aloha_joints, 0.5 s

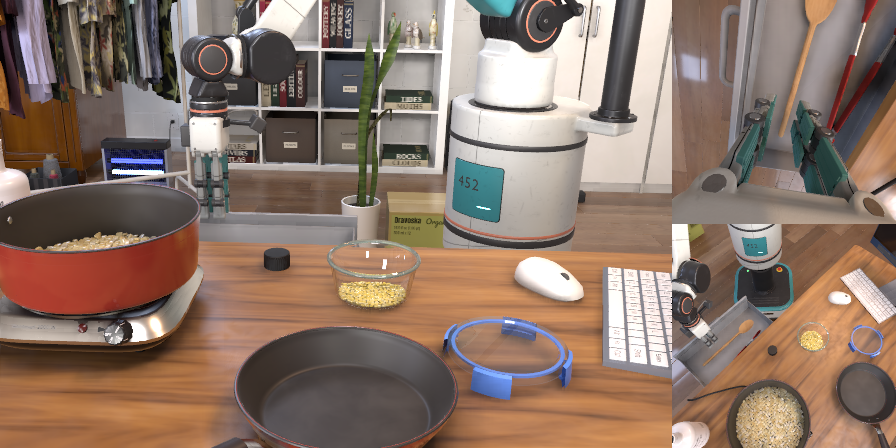R joints 16 52 142 2 89 28, 681 -173 112, 2 3 -100, 70 72 4, 28. Torso joints 34. Camera 1310 816 503, -64 -68 -35, -73 68 1
[0.274, 0.916, 2.479, 0.036, 1.554, 0.496, 0.23, 0.034]

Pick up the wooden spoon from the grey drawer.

[0.239, 1.032, 2.495, -0.007, 1.567, 0.541, 0.23, 0.034]
